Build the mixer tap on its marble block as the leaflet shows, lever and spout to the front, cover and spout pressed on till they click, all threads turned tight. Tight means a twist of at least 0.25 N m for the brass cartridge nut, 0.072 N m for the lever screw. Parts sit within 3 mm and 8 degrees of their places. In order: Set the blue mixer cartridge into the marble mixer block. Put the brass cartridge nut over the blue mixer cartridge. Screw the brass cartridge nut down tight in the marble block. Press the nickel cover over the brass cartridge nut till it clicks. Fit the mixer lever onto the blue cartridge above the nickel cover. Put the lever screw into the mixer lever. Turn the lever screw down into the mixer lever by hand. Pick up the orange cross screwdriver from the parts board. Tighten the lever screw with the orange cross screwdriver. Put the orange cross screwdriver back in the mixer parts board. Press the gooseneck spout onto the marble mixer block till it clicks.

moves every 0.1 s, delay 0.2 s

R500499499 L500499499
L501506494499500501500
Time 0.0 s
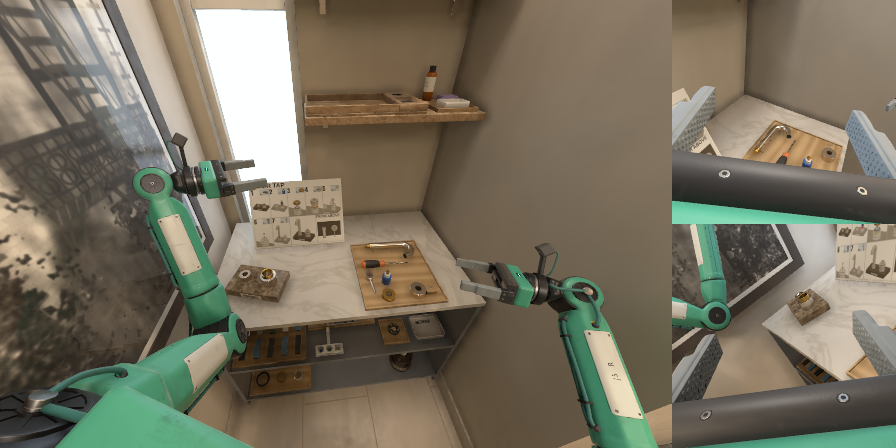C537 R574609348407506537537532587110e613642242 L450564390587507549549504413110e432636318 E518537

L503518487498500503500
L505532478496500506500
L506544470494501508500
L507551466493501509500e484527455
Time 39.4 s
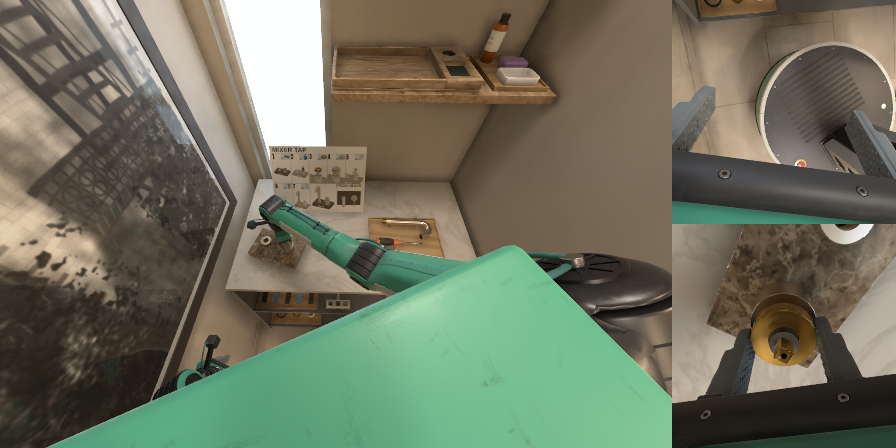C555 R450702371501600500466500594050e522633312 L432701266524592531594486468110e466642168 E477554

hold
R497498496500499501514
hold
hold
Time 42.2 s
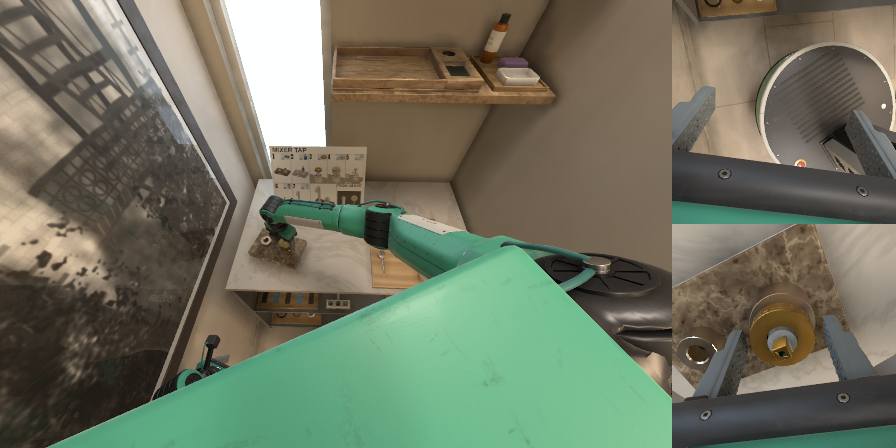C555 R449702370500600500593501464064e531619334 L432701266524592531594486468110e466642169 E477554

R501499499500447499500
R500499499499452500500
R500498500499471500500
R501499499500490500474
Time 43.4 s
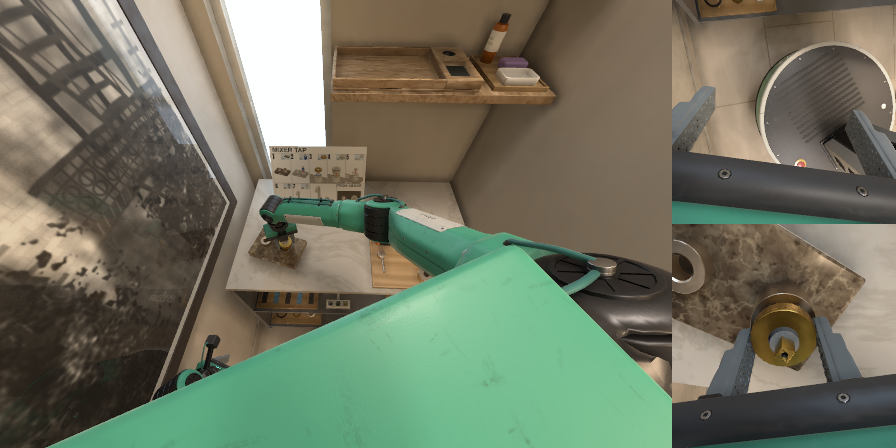C555 R449702370500600500600500507049e530616335 L432701266524592531594486468110e466642169 E477554

R501499499501553501500
R501499499501552501500
R501499499501552501500
R502499498501553501500
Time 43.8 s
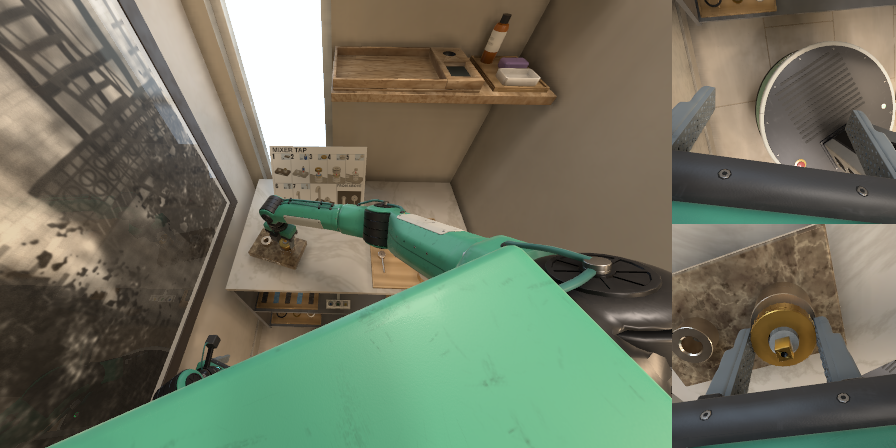C555 R449702370501600500573500432049e530620332 L432701266524592531594486468110e467642168 E477554

R502499498501552501500e501507495
R502499498501552501500
R502499498501553501500
R502499498501552500500
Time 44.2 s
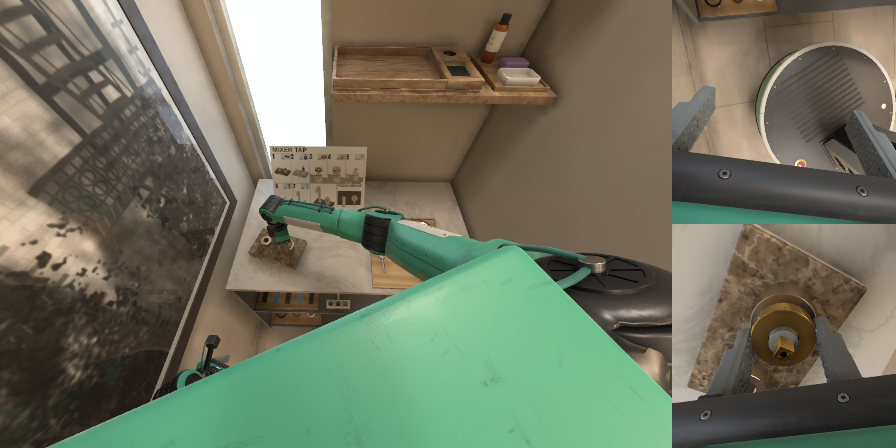C555 R449702370500600500511500401049e530623329 L432701266524592531594486468110e467642168 E477554

R502499497501552500500
R502499497501553500500
R502499497501552499500
R502499497500553499500e494505492
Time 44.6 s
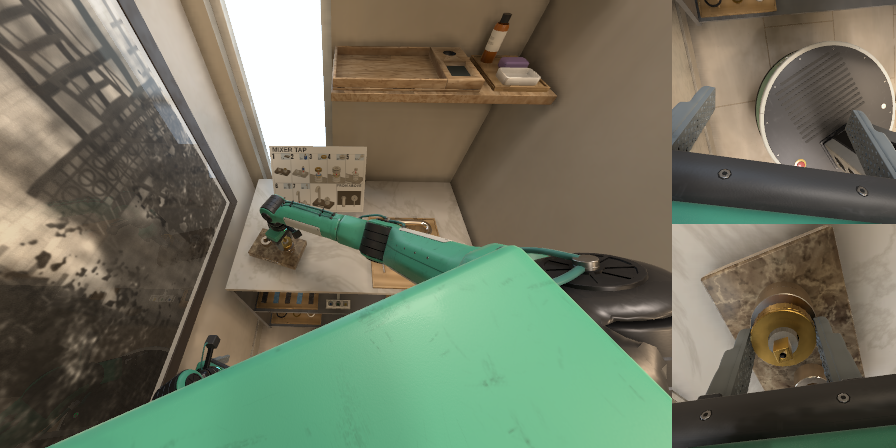C555 R449702371499600500436500423049e529627325 L432701266524592531594486468110e467642168 E477554

R501499497500553499500
R501499497500552499500
R501499497500552500500
R501499497500553500500
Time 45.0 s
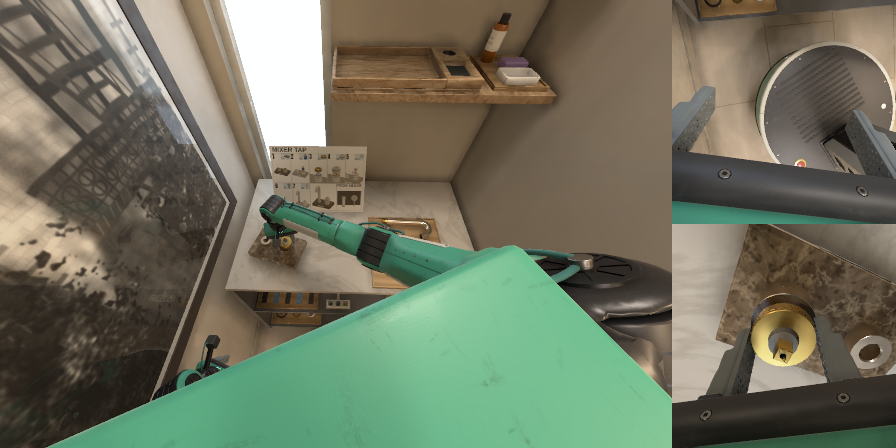C555 R449702371500600501400500494049e527629321 L432701266524592531594486468110e466642168 E477554

R500499497500553500500
R500499498500553500500e492503491
R500498498500552500500
R500498498500549500500
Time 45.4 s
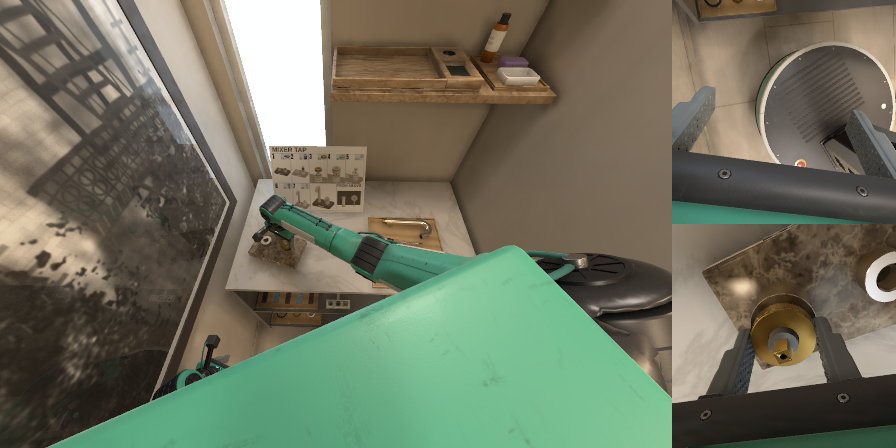C555 R450702371500600501427500568049e524632316 L432701266524592531594486468110e466642168 E477554

R499498499500530500500
R499498499500509500500
hold
R499498499500500501500
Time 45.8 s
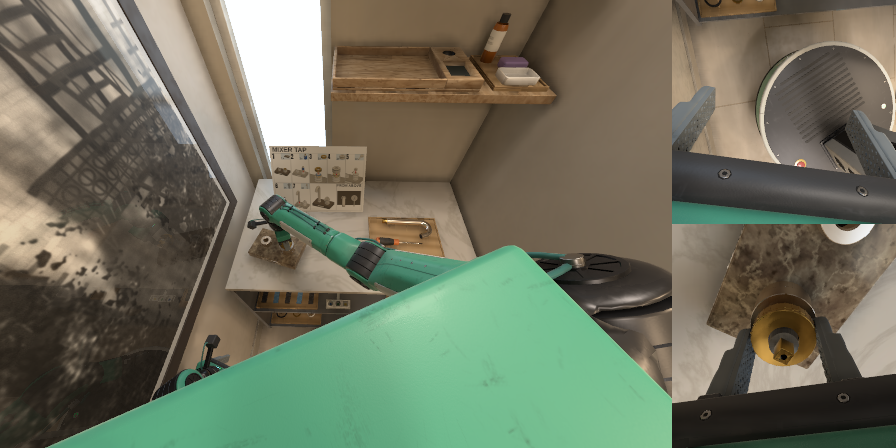C555 R450702371500600500466500594049e521633313 L432701266524592531594486468110e466642169 E477554

hold
hold
R499498499500499500515
hold
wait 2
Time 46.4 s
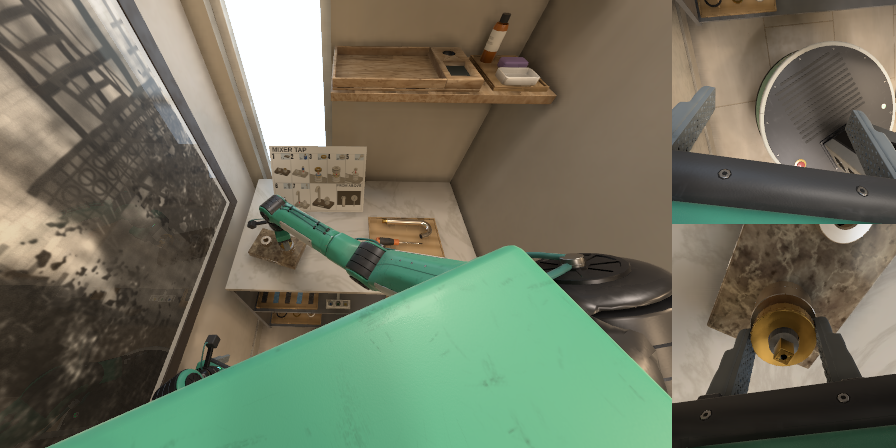C555 R449702371501600500466500594063e521633313 L432701266524592531594486468110e466642169 E477554

R501499499500496501500
R501499499500478501500
R501500499500458500500
R501499500500449499500e507492512
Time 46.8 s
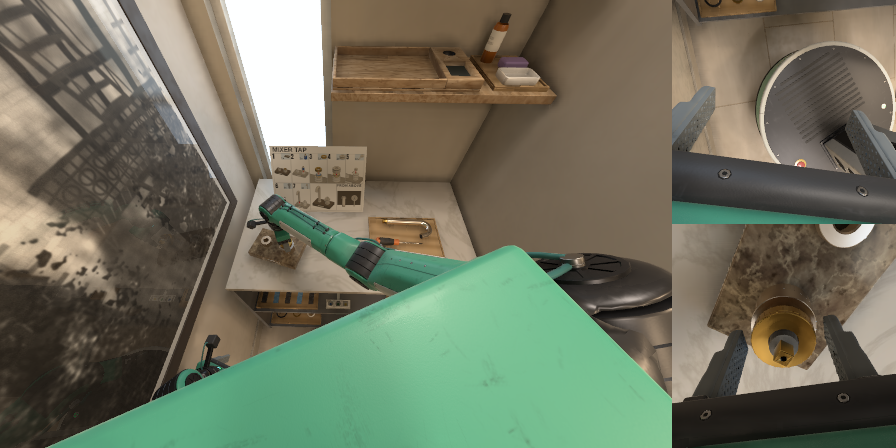C555 R449702371500600500452500588064e522633314 L432701266524592531594486468110e466642169 E477554

R501499499500448500500
R501499499500448500500
R501499499499448500500
R500498499499448500500
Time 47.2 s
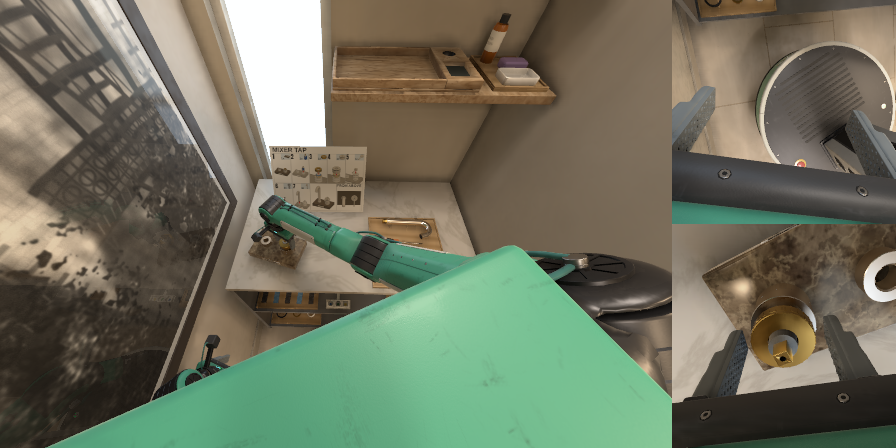C555 R449703371500600501404500527064e526631318 L432701266524592531594486468110e466642169 E477554

R501499499500447500500e505491513
R501499499500448500500
R501498500500448500500
R501499499499448500500
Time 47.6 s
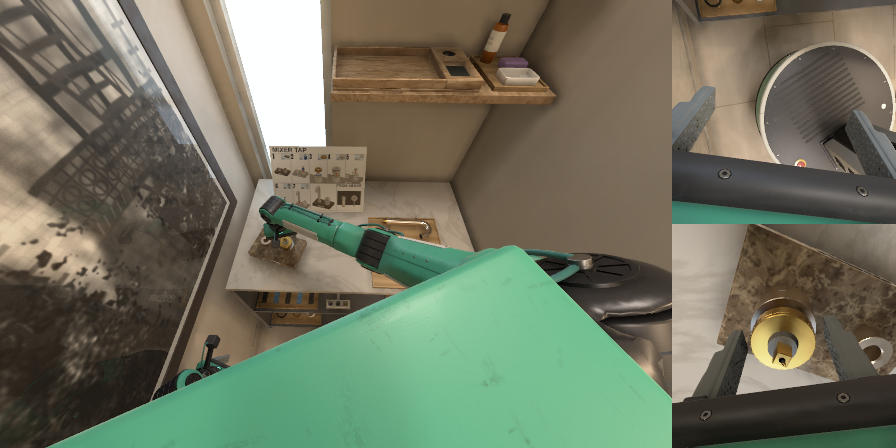C555 R449703371500600501410500457064e528628324 L432701266524592531594486468110e466642169 E477554

R501499499500448499500
R501499499500448499500
R500499499500448500500
R501499500500447500500e502490511
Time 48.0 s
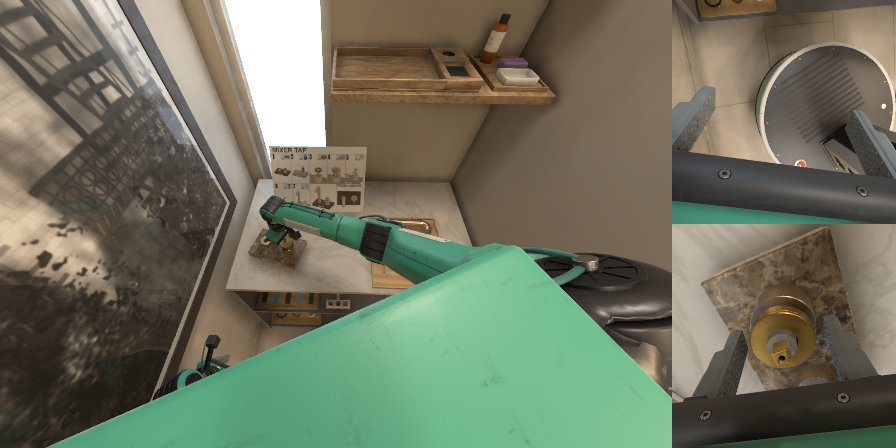C555 R449703370500600501478501402064e529625327 L432701266524592531594486468110e466642169 E477554

R501499499499447500500
R501498500499448500500
R501499499500447500500
R500498499500448500500
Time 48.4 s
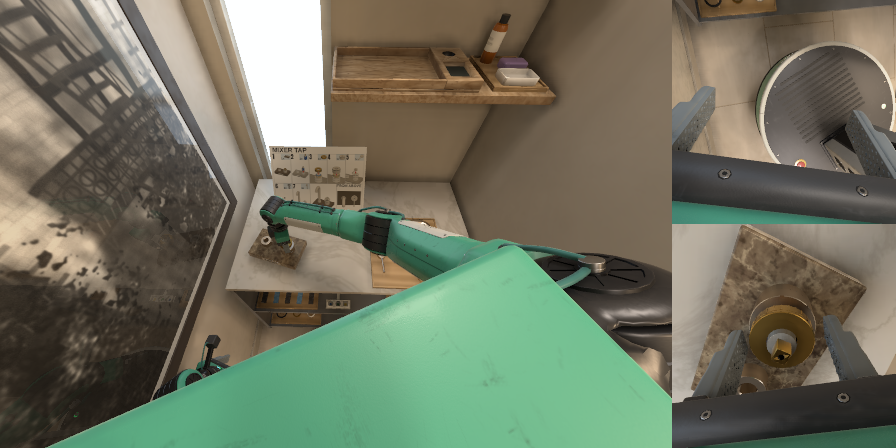C555 R449703370500600500547500412064e530621331 L432701266524592531594486468110e466642169 E477554

R500499499500448500500
R500499500500448500500
R500498500500448499500
R500499499500448500500
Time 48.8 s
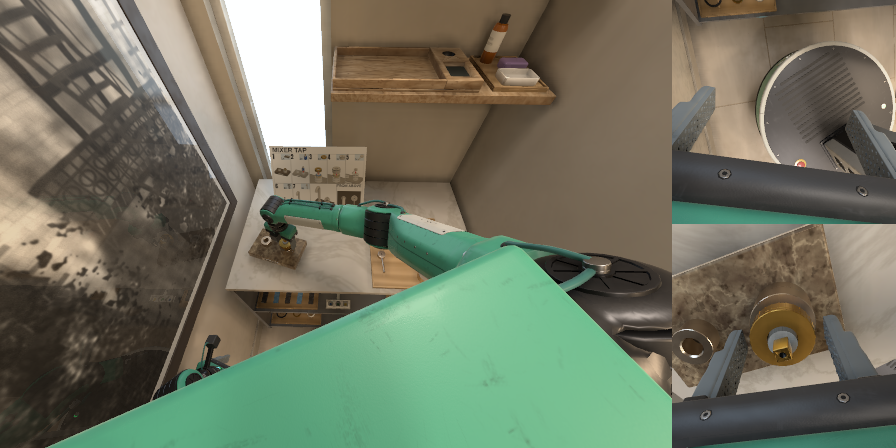C555 R449703370500600500599500483064e530618334 L432701266524592531594486468110e466642169 E477554

R500499499500451500500e499492507
R501499499500470500500
R501499499500490500474
hold
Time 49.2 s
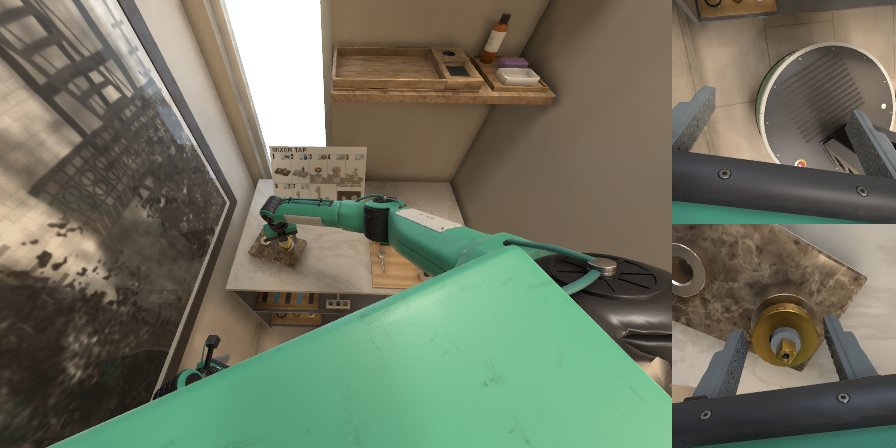C555 R449702370500600501589500545064e530615337 L432701266524592531594486468110e466642169 E477554

hold
hold
R500498499500504500500
R500498499500523501500
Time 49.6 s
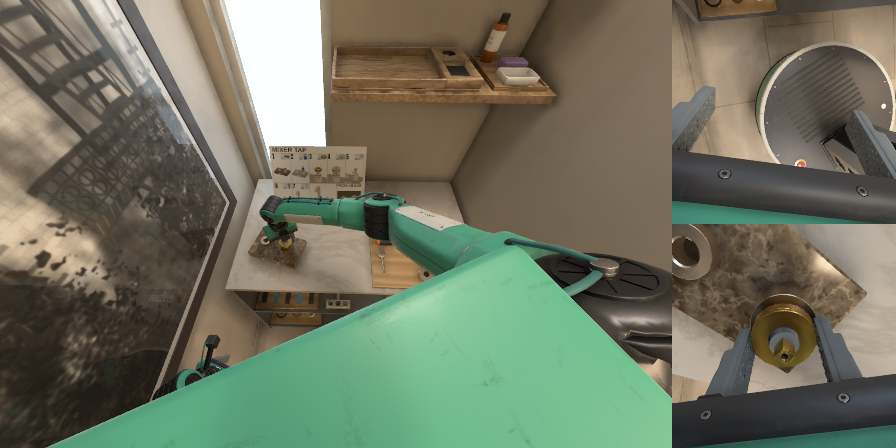C555 R449702370500600501587499549050e530615336 L432701266524592531594486468110e466642169 E477554

R500499499500543501500
R500499499500551501500
R500499499500553501500
R501499499500553501500
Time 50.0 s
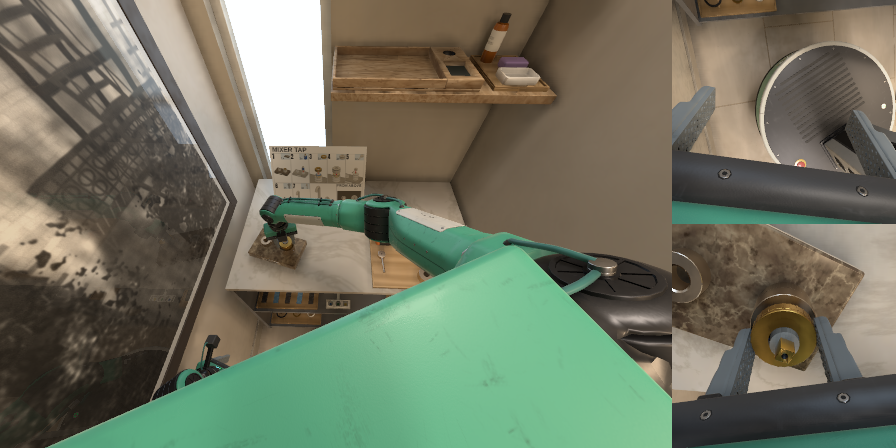C555 R449702370500600500600500507050e530617334 L432701266524592531594486468110e466642168 E477554

R501499499501552501500e500505495
R501499499501552501500
R501499498501553501500
R501499498501553501500
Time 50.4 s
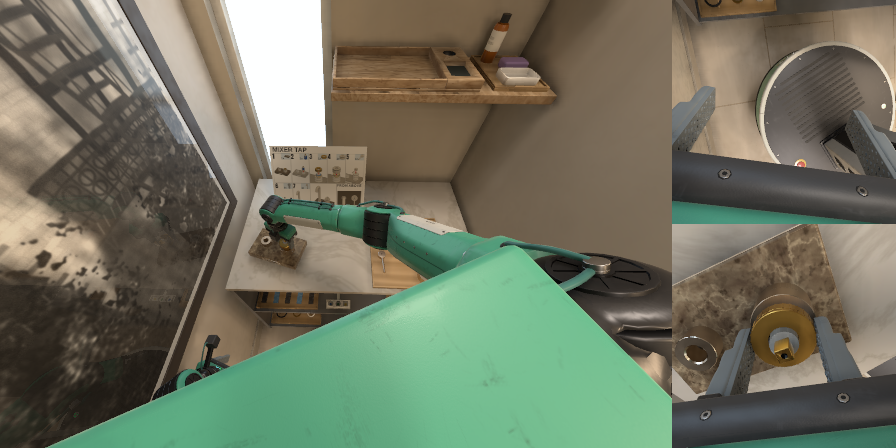C555 R449703370501600500574500432050e530620332 L432701266524592531594486468110e466642168 E477554

R501499498501552501500
R501499498501552501500
R501499498501553501500
R501499498501553500500e498506493
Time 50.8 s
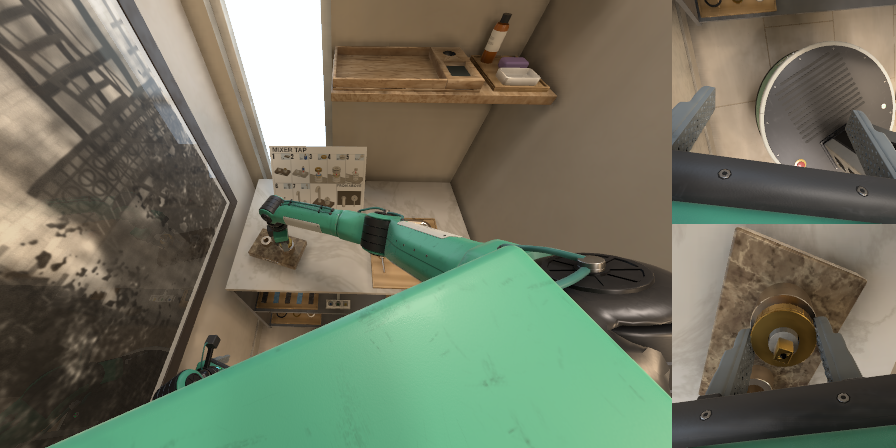C555 R449703370500600500502500400050e529624328 L432701266524592531594486468110e467642168 E477554

R501499497501552500500
R501499497501552500500
R501499497501552500500
R501499497500553500500
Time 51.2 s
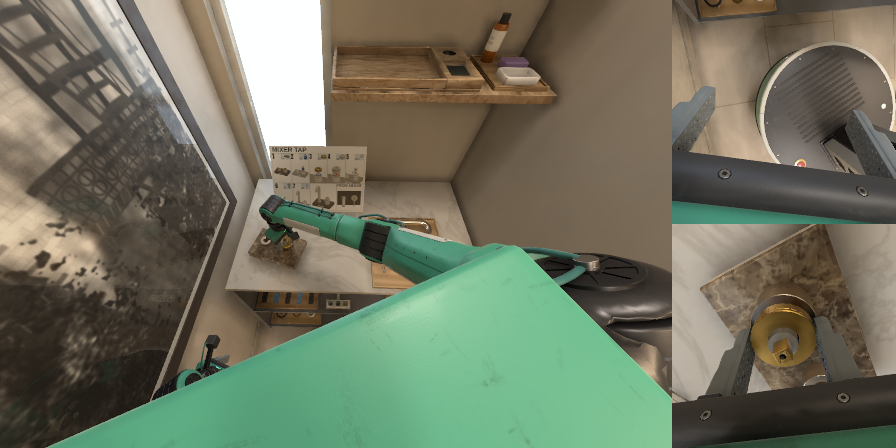C555 R449702371500600500428500430050e528627324 L432701266524592531594486468110e466642168 E477554

R501499497500553500500
R500499497500552500500e493504491
R500499498500552500500
R500500498500553501500
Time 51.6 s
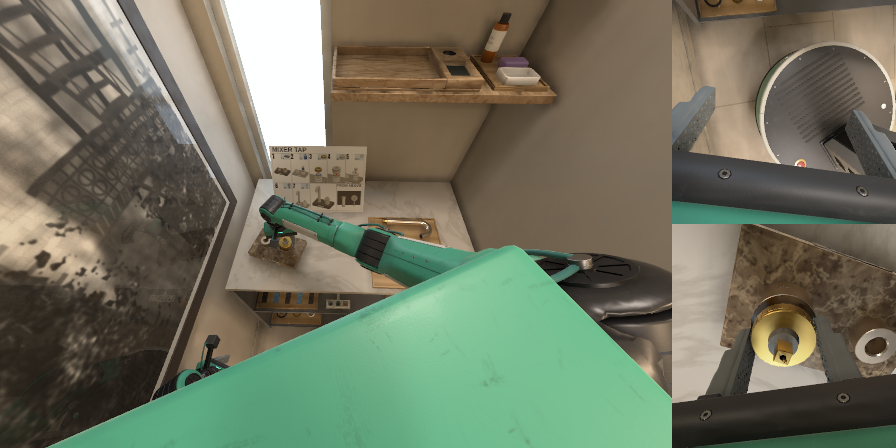C555 R450702371500600501400500504050e526630320 L432701266524592531594486468110e466642168 E477554

R500500498500553501500
R500500498500552501500
R500500499501548501500e493502492
R499500499501530500500
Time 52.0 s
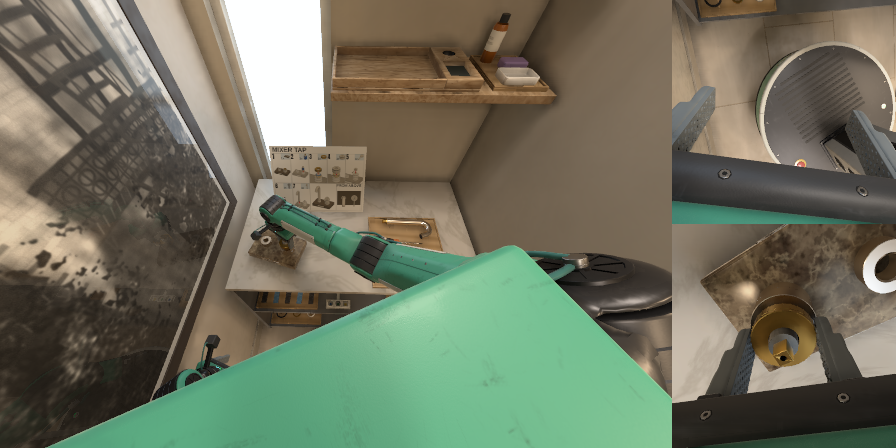C555 R450703371500600500434500575050e523632315 L432701266524592531594486468110e466642169 E477554

R499500499501510500500
hold
hold
R499499499500499501514
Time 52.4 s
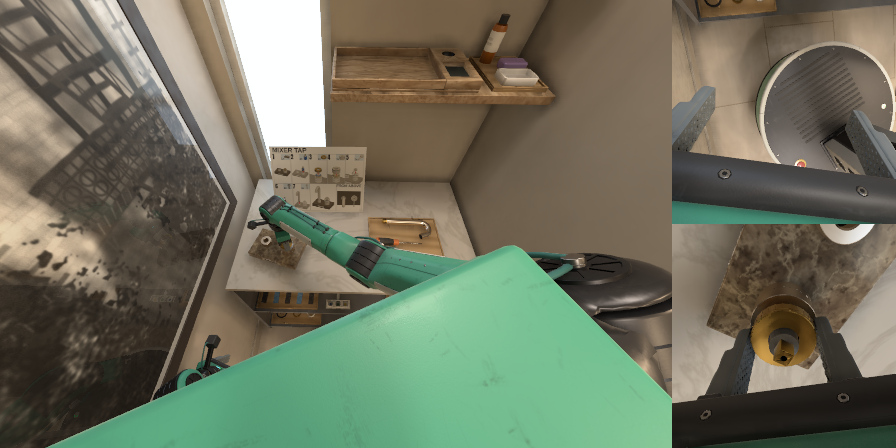C555 R450703371501600500466500594050e521633314 L432701266524592531594486468110e466642169 E477554

hold
hold
hold
R502499500501496500500
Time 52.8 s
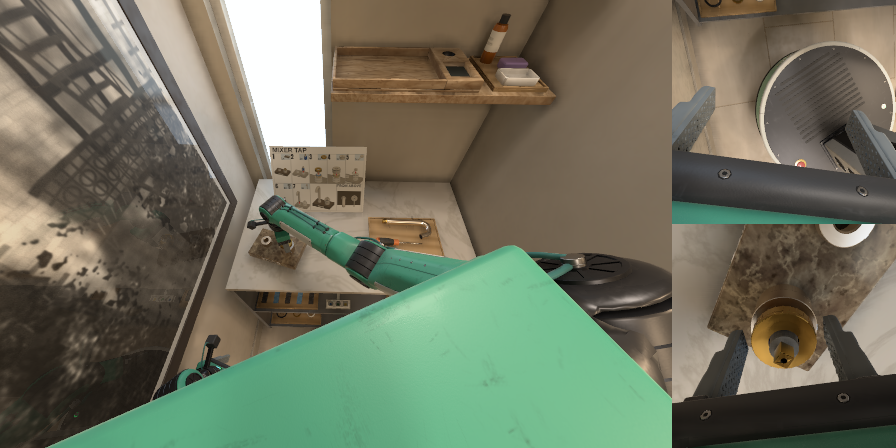C555 R449703371500600500466500594064e522633314 L432701266524592531594486468110e466642169 E477554

R502499499500478500500
R501499499500458500500
R500499499500449500500
R500499499500447500500
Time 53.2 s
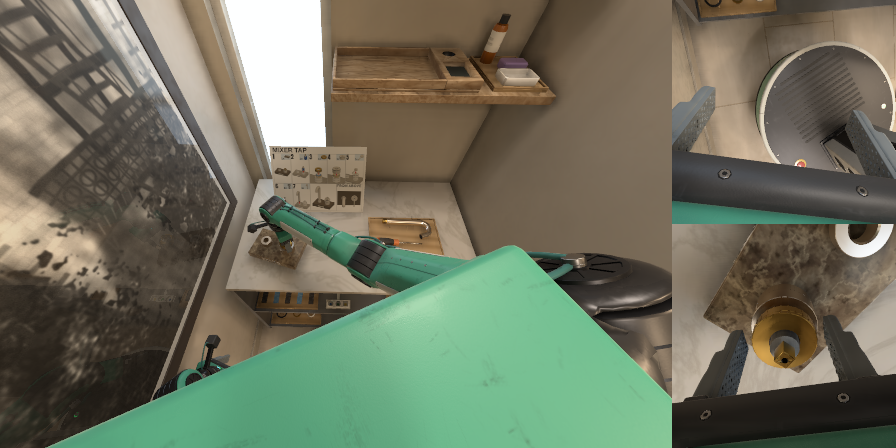C555 R449703371500600501429500571064e523632315 L432701266524592531594486468110e466642169 E477554

R501499499499447500500
R501499499499448500500e506493514
R500499499500448500500
R501499499500448500500
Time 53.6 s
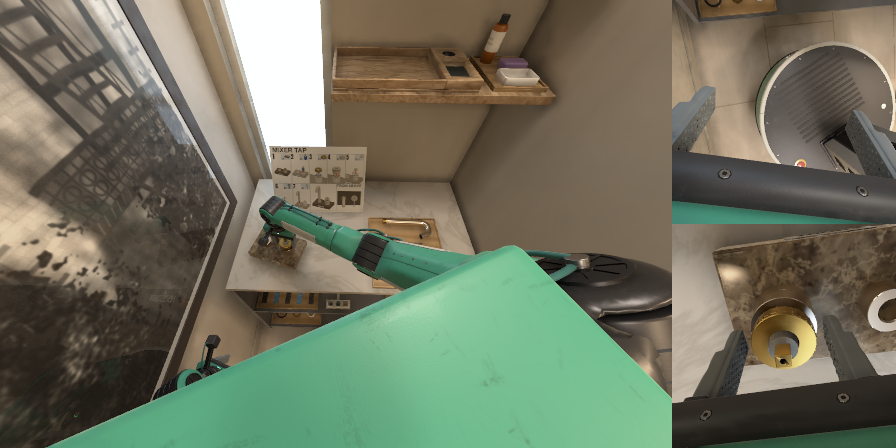C555 R449703371500600501400500496064e526630320 L432701266524592531594486468110e466642169 E477554

R501498499499448500500
R502499499500448499500
R501499499500448499500
R500498499500448500500
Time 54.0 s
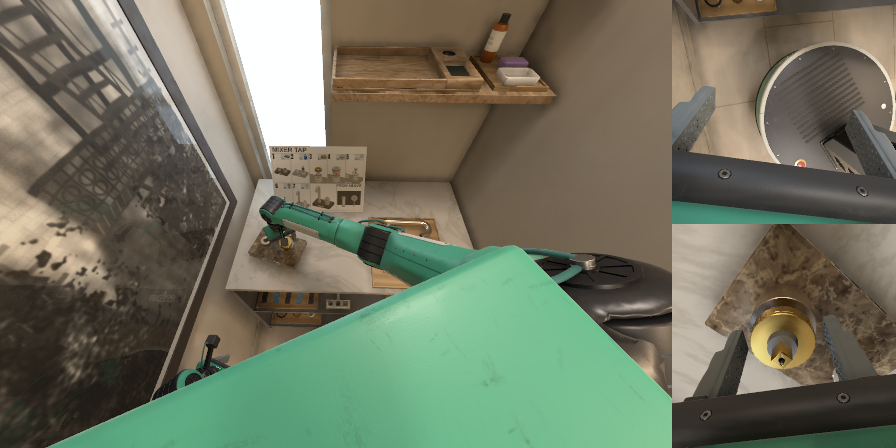C555 R450703370500600501427501432064e528627324 L432701266524592531594486468110e466642169 E477554

R501499499499448500500e502490511
R501499499499448500500
R501498500500448500500
R500499499500448500500
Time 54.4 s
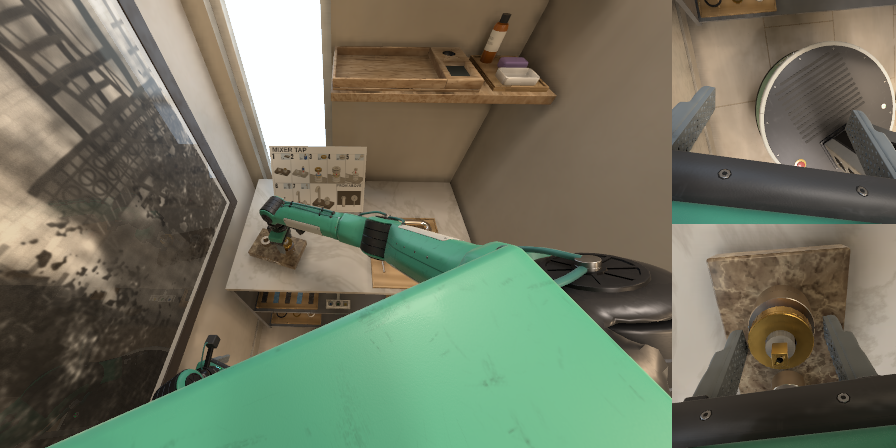C555 R449703370500600500508500400064e530623329 L432701266524592531594486468110e466642169 E477554

R500499500500447500500
R501499499500447500500
R501498500500447500500
R501498499500448499500
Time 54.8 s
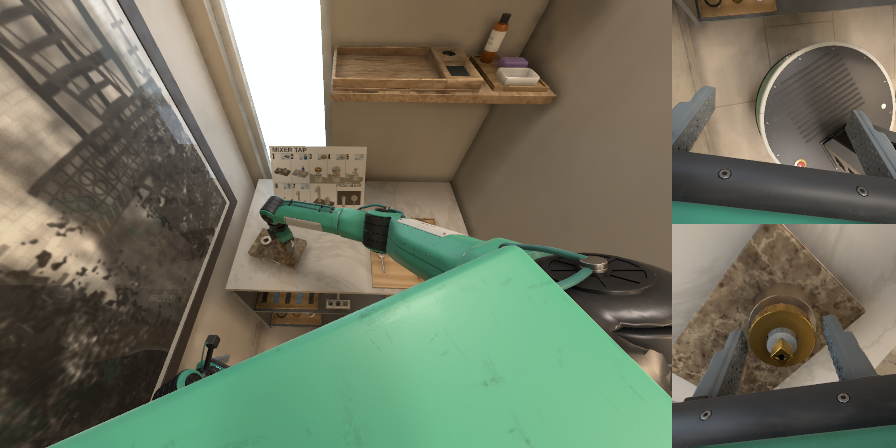C555 R449703370500600501572501430064e530620332 L432701266524592531594486468110e466642169 E477554

R500499499500447499500e497490507
R500499499500448500500
R500499500499448500500
R500498500499452500500
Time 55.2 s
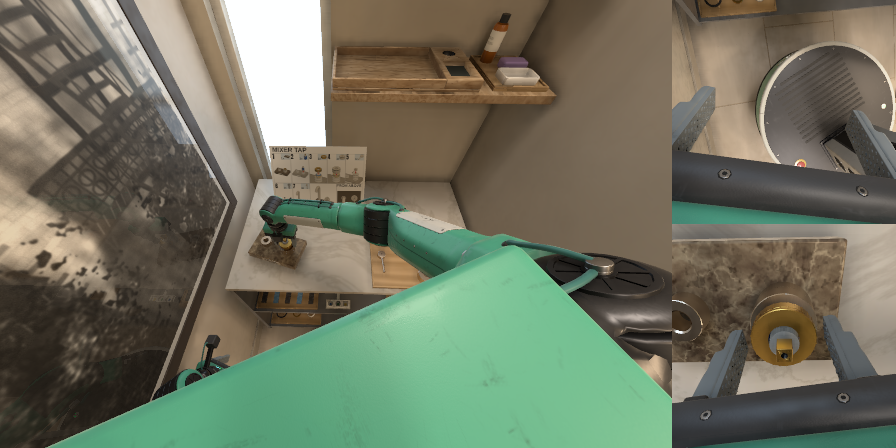C555 R449703370500600501599500514064e530617335 L432701266524592531594486468110e466642169 E477554

R500498499500470500500
R501499499500490500474
hold
hold
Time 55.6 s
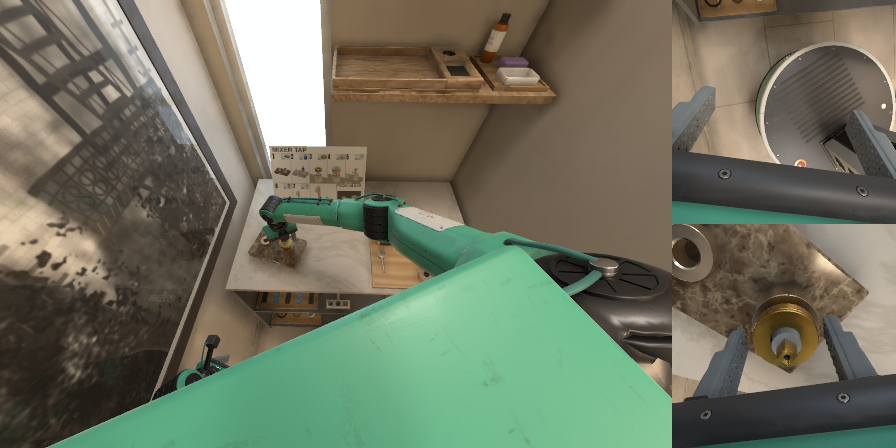C555 R449703370500600500587500549052e530615336 L432701266524592531594486468110e466642169 E477554

hold
R500499498500504501500
R500499498500523501500
R500499498500543501500
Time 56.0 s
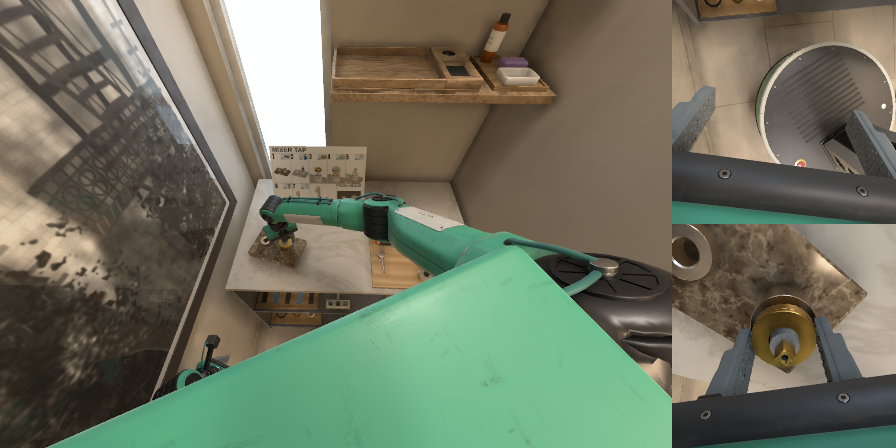C555 R449703370500600500591500542050e530615336 L432701266524592531594486468110e466642168 E477554

R500499498500551501500e499504496
R500499498501553501500
R500499498501553501500
R501499498500553501500
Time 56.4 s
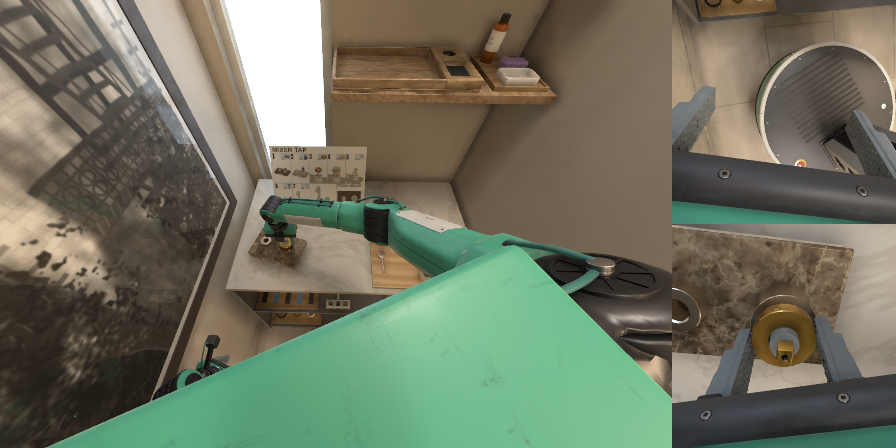C555 R449703370500600501594500467050e530617334 L432701266524592531594486468110e466642168 E477554

R501499498500553501500
R501499498500552501500
R501499498501553501500
R501499498501553501500
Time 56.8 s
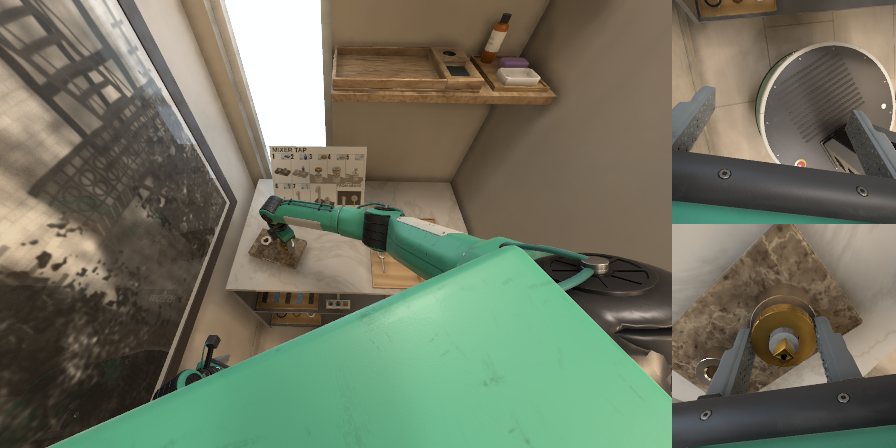C555 R449703370500600500541500409050e530621331 L432701266524592531594486468110e466642168 E477554

R501499498501553501500e499506494
R501499498501553500500
R501499497501553500500
R501499497501553500500
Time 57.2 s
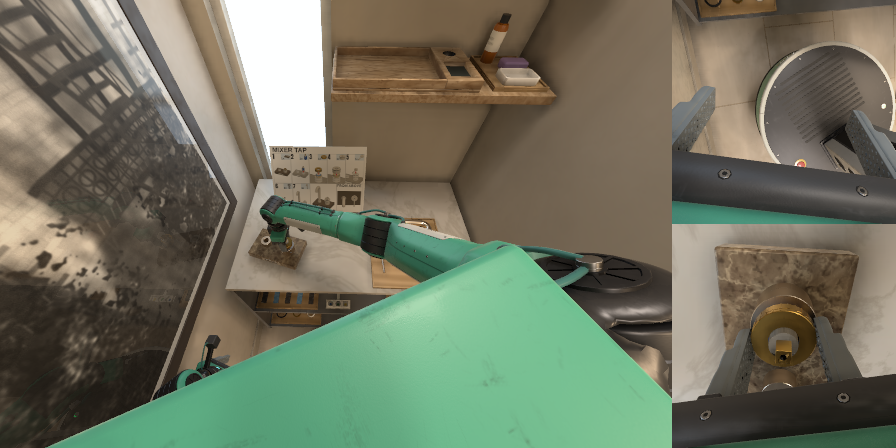C555 R449703371500600500462500407050e529624327 L432701266524592531594486468110e466642168 E477554

R501499497500553500500
R500499497500553500500
R500499497500553500500
R500499498500553500500e494505492
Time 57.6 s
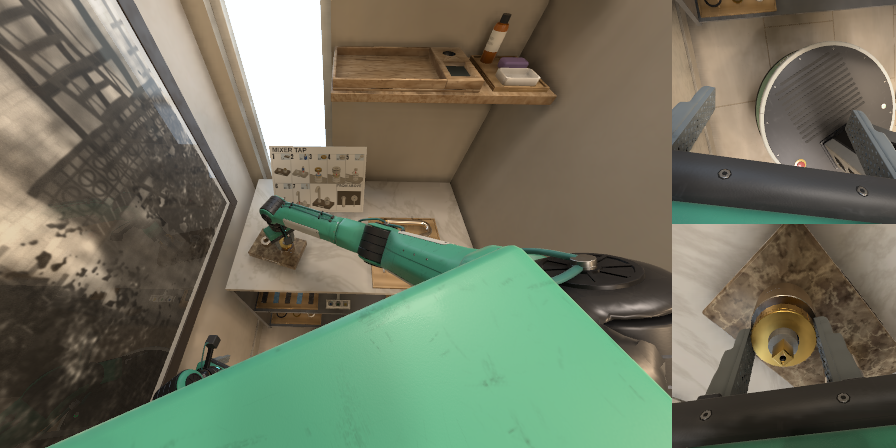C555 R449703371500600501407500464050e528628323 L432701266524592531594486468110e466642168 E477554

R500499498500553500500
R500499498500553500500
R500499498501553501500
R500499498501553501500
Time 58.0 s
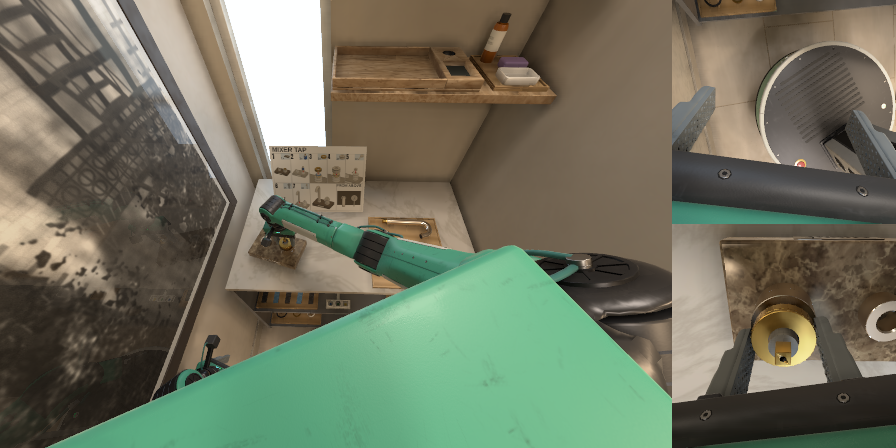C555 R449703371500600500410500543050e525630319 L432701266524592531594486468110e466642168 E477554

R499499499500552501500e492503491
R499499499500550501500
R500499499501532501500
hold
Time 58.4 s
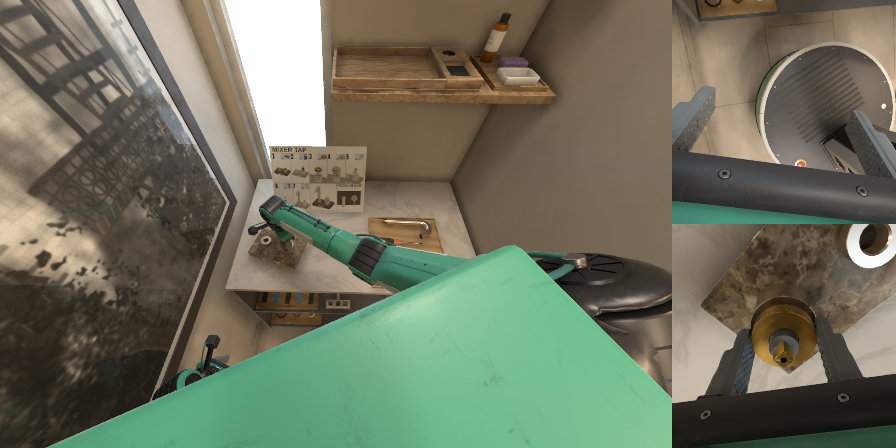C555 R449703371500600500456500590050e522633314 L432701266524592531594486468110e466642169 E477554

hold
R501499500500503500500
hold
R501499500500502500500
hold
R501499500500502500517
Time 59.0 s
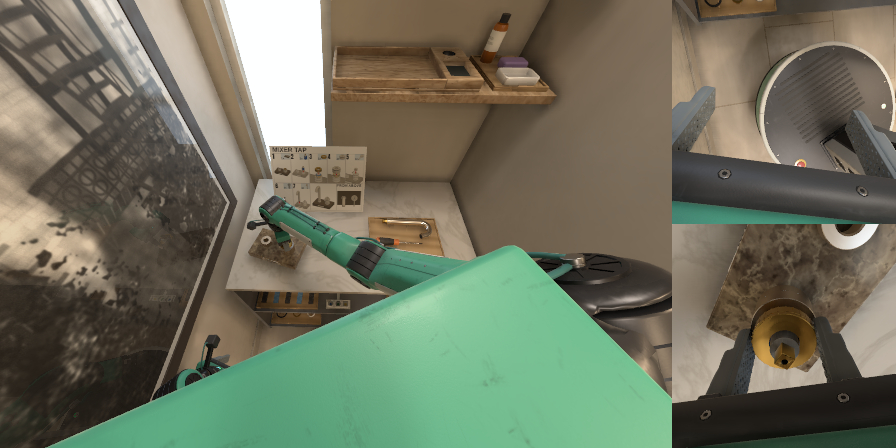C555 R449703371500600500464500593049e522633314 L432701266524592531594486468110e466642169 E477554

hold
hold
hold
hold
hold
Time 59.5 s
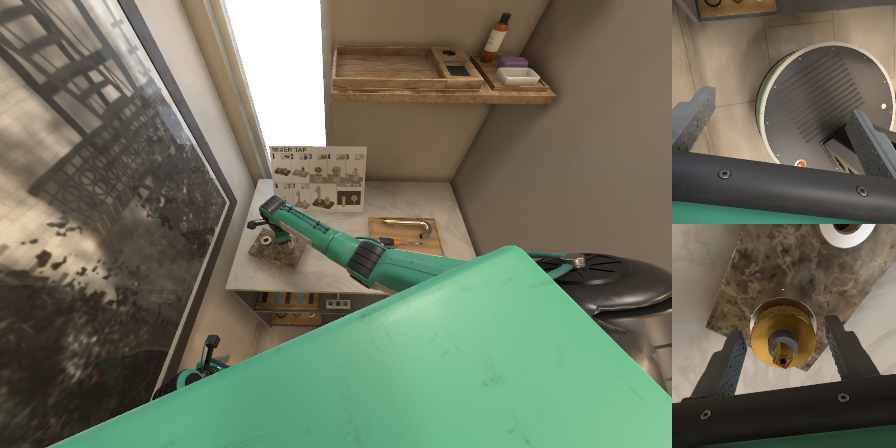C555 R449703371500600500466500594066e522633314 L432701266524592531594486468110e466642169 E477554

hold
hold
R502499499
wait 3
R502481499500501501500
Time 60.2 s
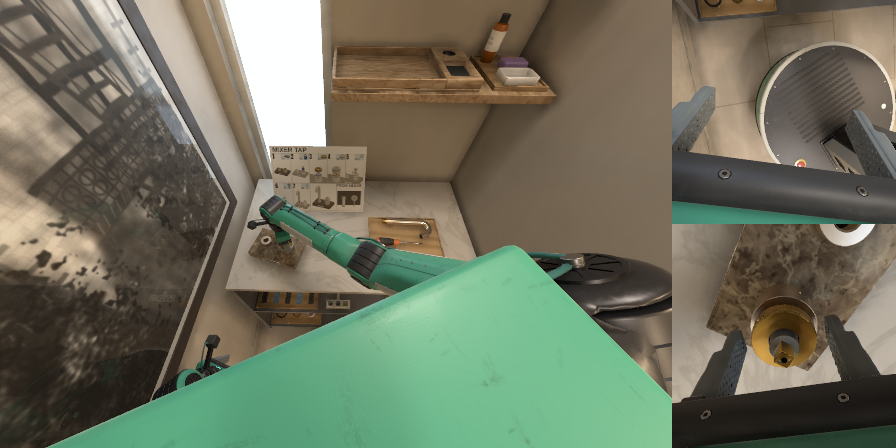C555 R450703371500600500466500594066e522633313 L432701266524592531594486468110e466642169 E477554

R506465498499504502508
R525468494499508504500
R544480489498510506500e548523486
R557492487498512507500e556524480
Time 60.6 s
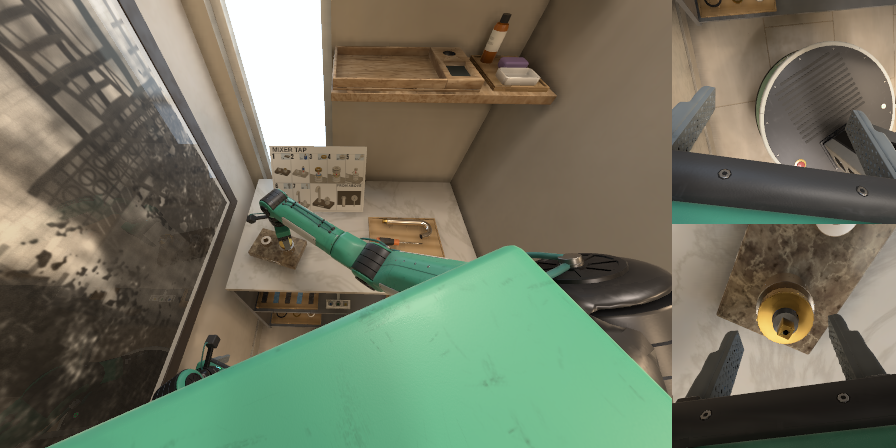C555 R454692370497600500472499596074e530637312 L432701266525592531594486468110e467642169 E477554

R560500487498513507500e556522474
R560504486498512507500
R559504487499512507500
R560504487500513507500
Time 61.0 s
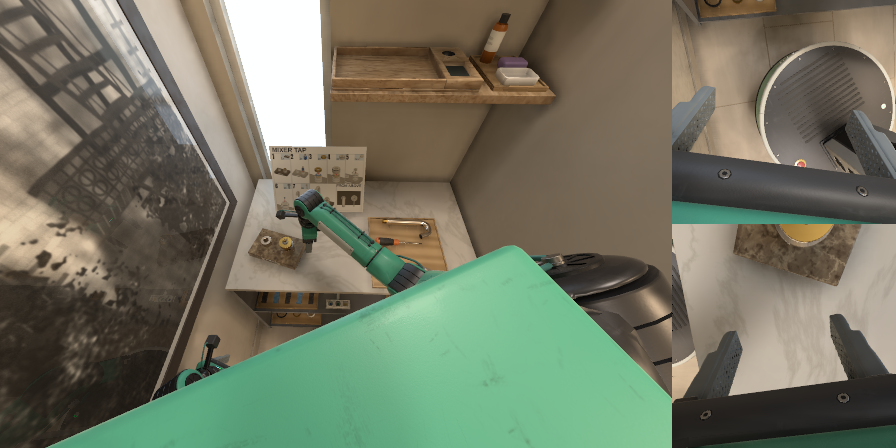C555 R483691364484599499492499600074e554647301 L432701266524592531594486468110e466642169 E477554

R561504487500513507500
R561503487500512507500e549502464
R560503487500512507500e547499464
R559504488501512507500e542496461
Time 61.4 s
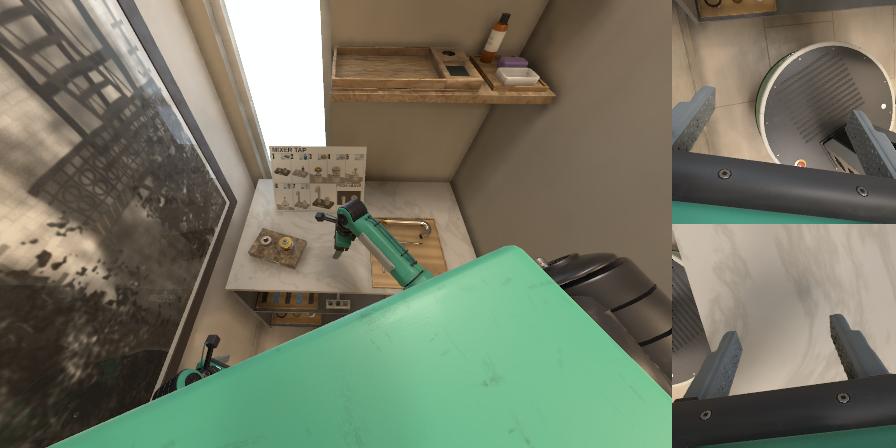C555 R509693359473596504511499599074e576651284 L432701266524592531594486468110e466643169 E477554

R559504488501512506500e538494459
R560503488501513506500e535491459
R560503489502513507500
R560503489503512507500
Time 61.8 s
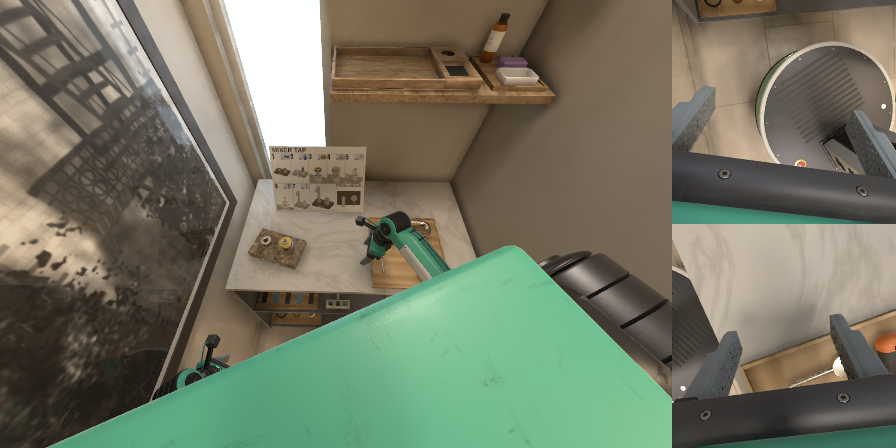C555 R533694355466593510528500596074e594648266 L432701266524592531594486468110e466643169 E477554

R560503488503512506500
R559502488503512506500
R559504489503512506500
R557511490504513506500
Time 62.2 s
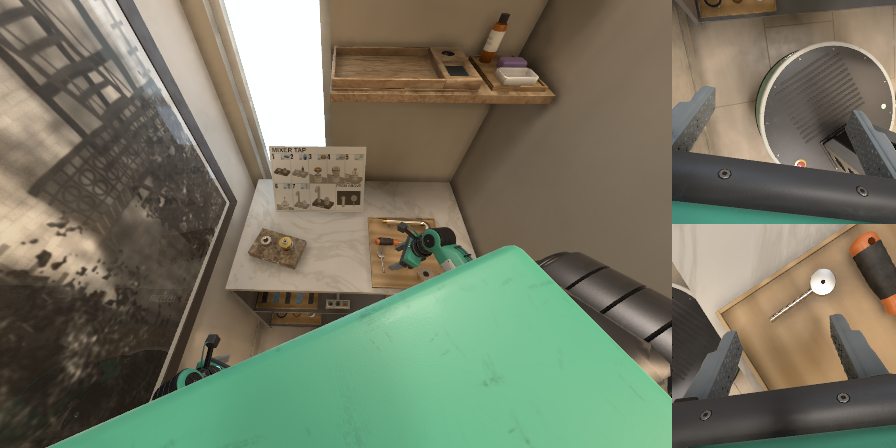C555 R563696350458588523548500588074e604642248 L432701266524592531594486468110e465643169 E477554

R553518491504514506500
R542522493504512505500
R527522495503508503500
R513514497502505501500
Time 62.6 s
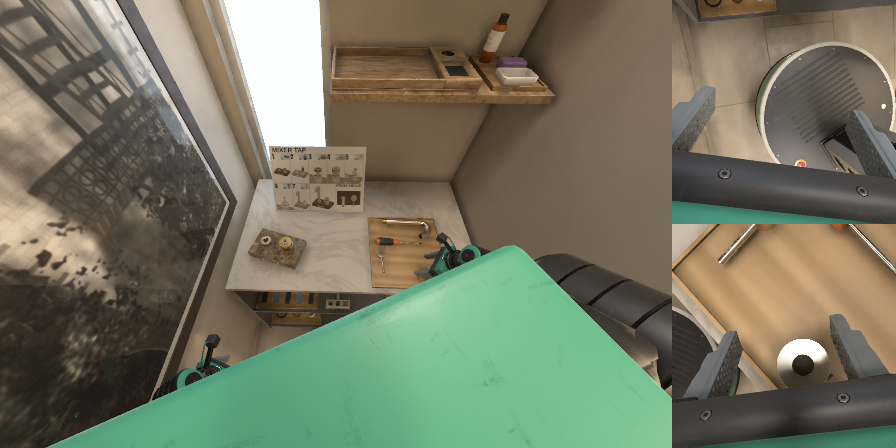C555 R583703347456583535562500578074e605639237 L431701267524592531594486468110e465643170 E477554

hold
hold
hold
hold
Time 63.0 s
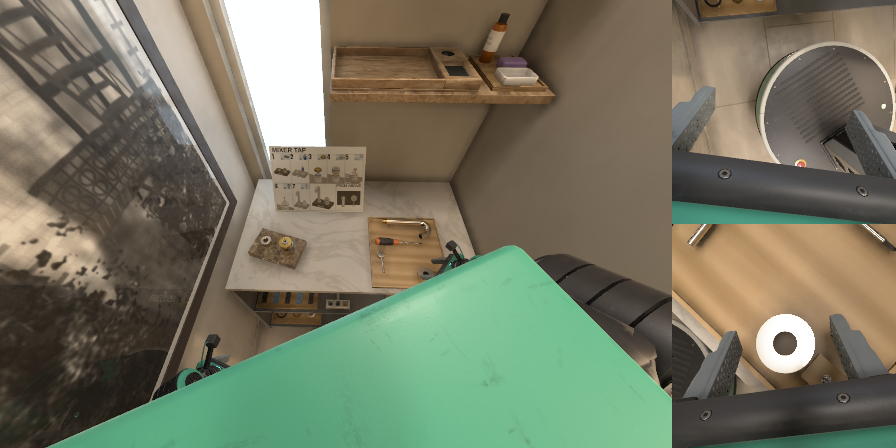C555 R586707346457582538565500576074e604639235 L432701266524592531594486468110e465643169 E477554

R499499500
R498499501
hold
hold
hold
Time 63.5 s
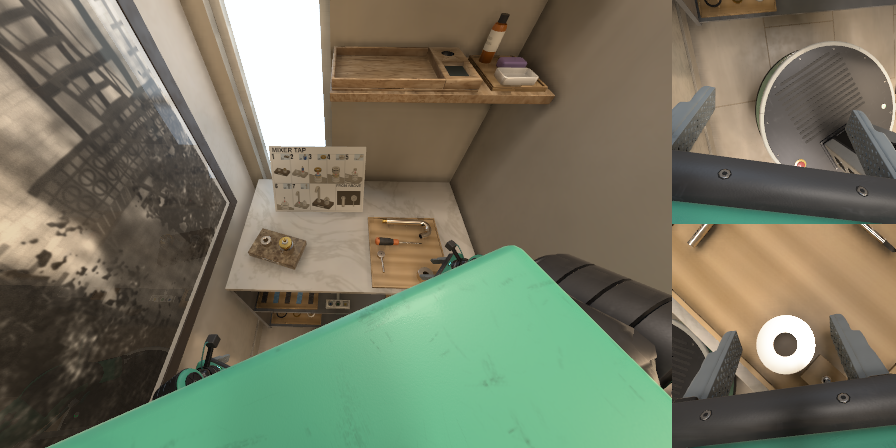C555 R586707347457582538565500576074e604639236 L432701266524592531594486468110e465643169 E477554

R499510498
R499521496
R499524497
R500520499
